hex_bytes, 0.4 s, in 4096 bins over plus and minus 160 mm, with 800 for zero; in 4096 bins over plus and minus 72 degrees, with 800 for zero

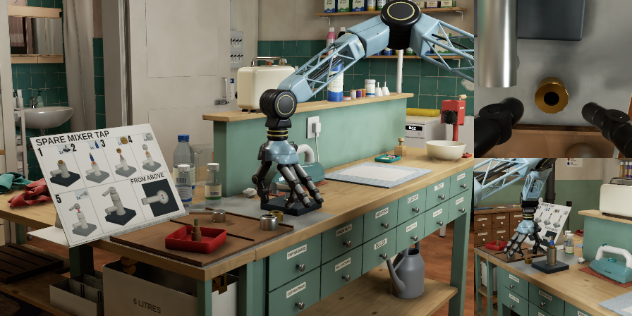R 115 419 1717, 0 100 0, 77 0 -63, 59, tips 0 -42 176, 30 124 157, 0 40 178, -30 125 157. Camera 482, 0 17 99, 100 0 0

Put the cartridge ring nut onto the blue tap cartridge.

80D817905800800800A738008298008008008008007CA7F38007F480C
